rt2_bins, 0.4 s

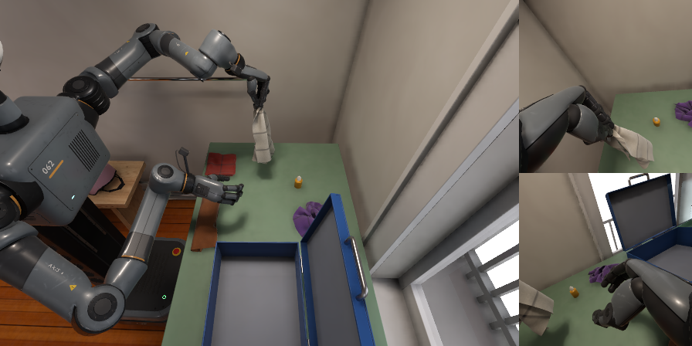R 538 70 162, 51 63 -58, 78 -63 0, 45, tips 17 16 123, 26 78 125, 6 78 124, -15 78 121. L 625 274 341, 11 -14 -98, -81 -59 -1, 0, tips 15 -37 124, 23 -44 123, 6 -51 125, -13 -47 121. Base. Camera 666 -450 825, -5 65 -76, 100 5 -2

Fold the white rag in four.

0 128 128 128 128 128 128 135 128 128 128 128 128 128 128 128 128 128 128 128 128 128 128 128 128 128 255 128 128 128 128 128 128 128 128 128 128 128 128 128 128 128
